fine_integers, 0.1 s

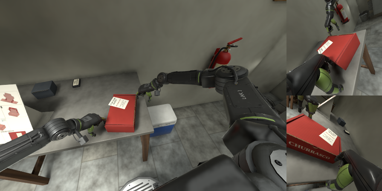R 567 -221 64, 4 6 -100, 60 79 7, 45, tips 15 6 124, 14 88 125, 6 43 75, -10 40 66, -21 39 59. L 460 84 60, 6 -8 -100, -61 79 -10, 45, tips 15 -5 125, 15 -87 125, 6 -44 75, -10 -41 66, -21 -39 60. Base. Camera 98 -31 622, 64 -26 -72, -38 -93 0
56741,-22133,6430,9972,29576,1036,4506,1473,559,12429,1424,8782,12519,633,4347,7463,-994,4010,6603,-2094,3883,5921,45969,8432,5983,-10046,29397,-1466,4521,1538,-513,12479,1515,-8698,12544,638,-4370,7470,-973,-4069,6586,-2138,-3927,5963,0,0,0

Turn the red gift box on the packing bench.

59617,-20616,6344,10208,29483,1076,4591,1490,593,12428,1470,9054,12480,631,4345,7470,-984,4020,6609,-2148,3892,5890,44106,6862,5865,-10942,28899,-1836,4576,1533,-525,12481,1551,-8860,12560,639,-4371,7481,-974,-4068,6594,-2087,-3922,5896,-1,-1,1
